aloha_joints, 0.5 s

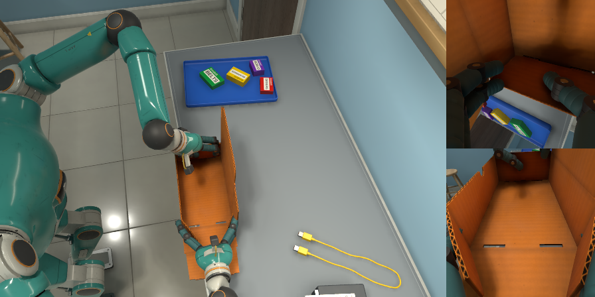R joints 54 63 -14 94 133 -67 17, 526 -159 34, 3 97 -25, 100 -3 0, 126, tips 0 -75 145, 12 77 145, -12 76 145. L joints 143 42 -99 105 -101 86 -94, 559 38 65, 51 25 -82, -86 20 -47, 44, tips 0 35 146, 12 -27 146, -12 -27 146. Torso joints 312. Base. Camera 466 -568 991, 13 54 -83, 98 -21 1
[2.503, 0.729, -1.727, 1.832, -1.759, 1.507, -1.648, 0.35, 0.000, 0.035, 0.146, 0.012, -0.027, 0.146, -0.012, -0.027, 0.146, 0.947, 1.093, -0.242, 1.645, 2.318, -1.168, 0.304, 1.00, 0.000, -0.075, 0.145, 0.012, 0.077, 0.145, -0.012, 0.076, 0.145, 0.312, 0.000, 0.000, 0.000]

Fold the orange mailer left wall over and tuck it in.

[2.482, 0.739, -1.736, 1.828, -1.755, 1.498, -1.669, 0.22, 0.000, 0.028, 0.145, 0.012, -0.026, 0.147, -0.012, -0.026, 0.147, 0.920, 1.102, -0.227, 1.643, 2.318, -1.161, 0.295, 0.95, 0.000, -0.035, 0.152, 0.012, 0.045, 0.153, -0.012, 0.044, 0.153, 0.312, 0.000, 0.000, 0.000]
